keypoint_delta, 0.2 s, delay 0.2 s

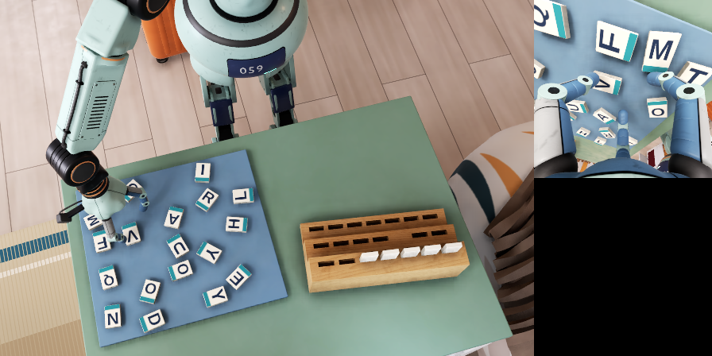R -314 1256 464, 17 98 -9, -4 10 99, 76, tips 0 -46 146, 40 23 147, -40 23 146. Base. Camera 1291, 0 91 41, 100 0 0

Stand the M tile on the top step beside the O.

R487501493500499496500500505t500499500i499500500m500500500 B500500500
